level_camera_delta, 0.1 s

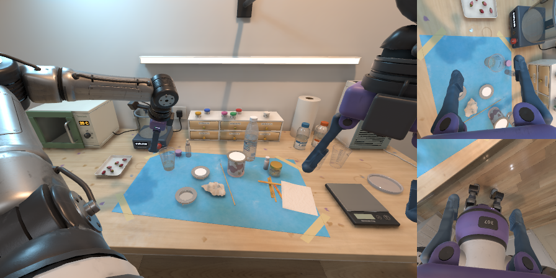R 195 167 185, 0 100 0, 69 0 -73, 100. L -190 306 579, -33 86 39, -5 -43 90, 100. Camera 520, 0 48 88, 100 0 0

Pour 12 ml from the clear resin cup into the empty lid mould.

R500500500 L479528513503528522500
